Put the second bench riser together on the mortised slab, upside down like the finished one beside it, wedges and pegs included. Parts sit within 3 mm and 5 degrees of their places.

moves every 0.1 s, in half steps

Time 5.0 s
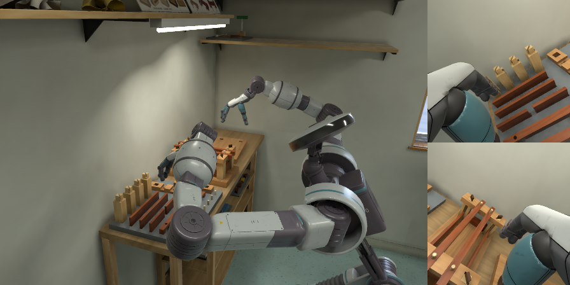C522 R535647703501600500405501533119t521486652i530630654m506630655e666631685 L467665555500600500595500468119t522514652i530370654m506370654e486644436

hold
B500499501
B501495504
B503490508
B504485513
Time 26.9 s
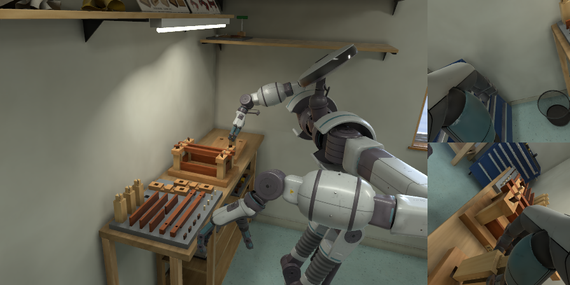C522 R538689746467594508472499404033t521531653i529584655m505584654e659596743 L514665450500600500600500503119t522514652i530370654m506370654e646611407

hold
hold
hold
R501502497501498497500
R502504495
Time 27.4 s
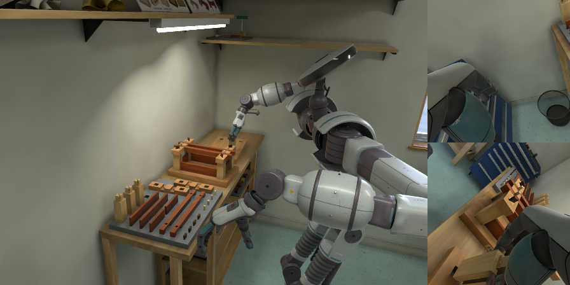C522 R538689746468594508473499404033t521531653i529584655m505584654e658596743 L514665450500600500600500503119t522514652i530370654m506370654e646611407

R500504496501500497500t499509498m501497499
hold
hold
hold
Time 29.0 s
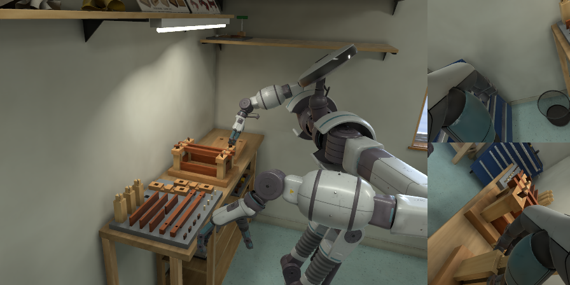C522 R538696746469595509471499404033t521531653i529584655m506585654e656597744 L514665450500600500600500503119t522514652i530370654m506370654e646611407

R502498499t500499500i500501500m500501500
hold
Ri500501500m500501500
Rt500499500i500501500m500501500 L500500500
Rt500497500i500503500m500503500
Rt501493500i500508500m500507500
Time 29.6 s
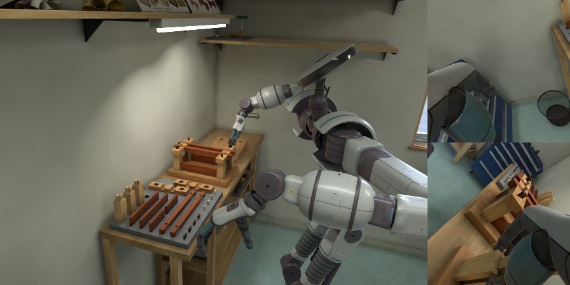C522 R539696746469595509471500404039t520528653i529586655m506587654e657597744 L514665450500600500600500503119t522514652i530370654m506370654e646611407

hold
Rt501497500
Ri500501500
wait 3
R500498500
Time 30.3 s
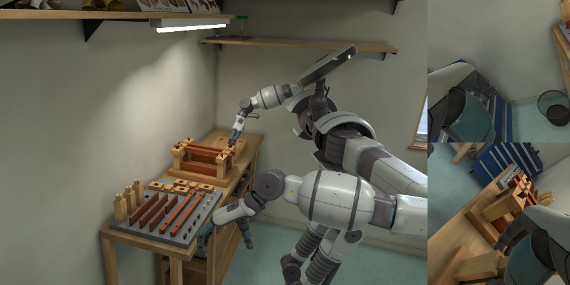C522 R539696746469595509471500404050t521523653i529593655m506593654e657597744 L514665450500600500600500503119t522514652i530370654m506370654e646611407

R502492499
R510468498
R514442493i500499500
R507430477
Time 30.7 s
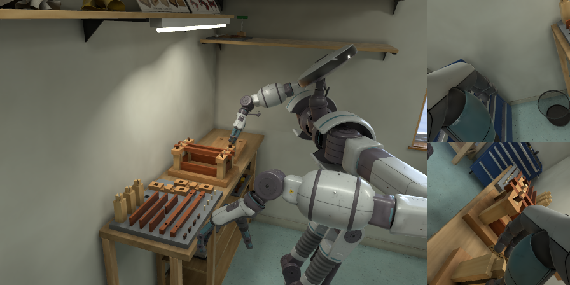C522 R540690745469595509471500404050t521523653i529593655m506593654e660595742 L514665450500600500600500503119t522514652i530370654m506370654e646611407

R489434459
R458450436
R435464423
R424474414
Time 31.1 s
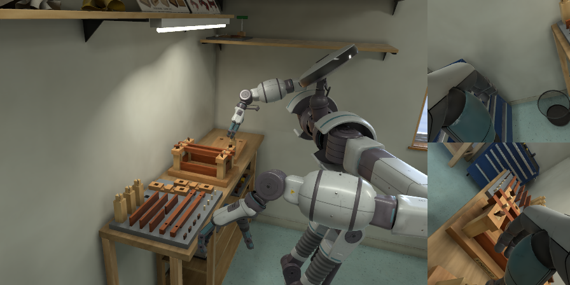C522 R534678733469595510471500404050t521523653i529592655m506593654e658592742 L514665450500600500600500503119t522514652i530370654m506370654e646611407

R424474414497500499500
R426472413
R428472413
R428476413498502501500
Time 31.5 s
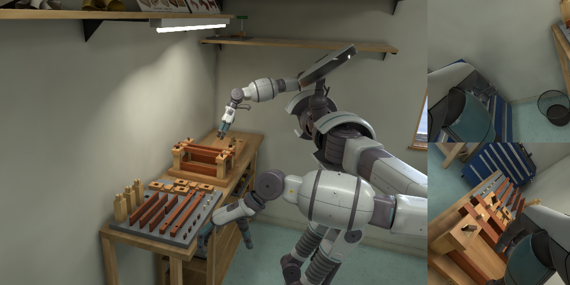C522 R518673716470595509471500404050t521523653i529592655m506593654e646595746 L514665450500600500600500503119t522514652i530370654m506370654e646611407

R428482413
R425488412
R425492412
R424496410
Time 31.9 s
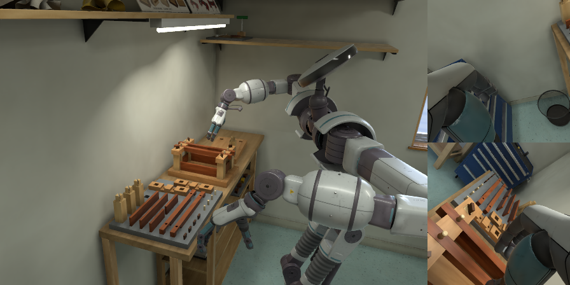C522 R503670697471595509470500405050t521523653i529592655m506593654e629601749 L514665450500600500600500503119t522514652i530370654m506370654e646611407

R425500412500502500500
R425500412
R425500412
R427500411498500501500
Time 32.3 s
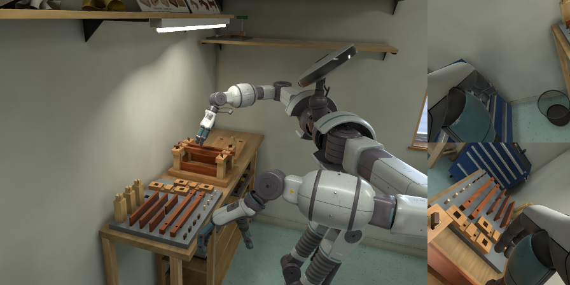C522 R488670679471595510469500405050t521523653i529592655m506593654e608613750 L514665450500600500600500503119t522514652i530370654m506370654e646611407

R426500409
R425498412e391548474
R425500412e389544466
R425498412500502500500e391538461
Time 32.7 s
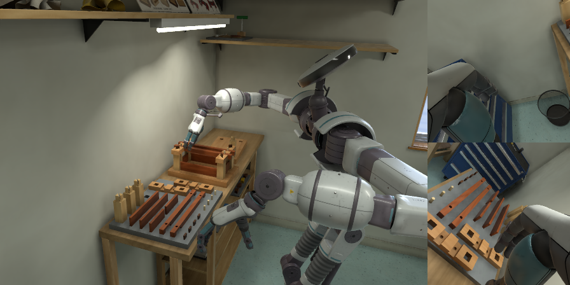C522 R472670661472595509469500405050t521523653i529592655m506593654e585624744 L514665450500600500600500503119t522514652i530370654m506370654e646611407

R425498412e393536456
R425502412e395532450
R426502413501500502500
R427504415
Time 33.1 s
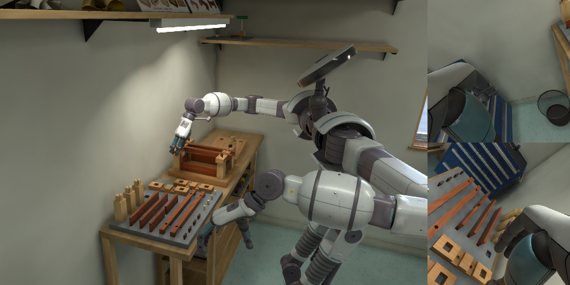C522 R456670643472596510468500405050t521523653i529592655m506593654e563630734 L514665450500600500600500503119t522514652i530370654m506370654e646611407

R430510418
R435516423
R438520425500502500500
R440526429
